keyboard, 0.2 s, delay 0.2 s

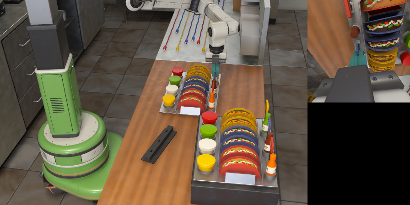R 255 990 1655, 1 100 1, -98 0 20, 4. Base. Camera 1917, -2 57 82, 100 4 0

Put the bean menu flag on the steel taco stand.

> z14
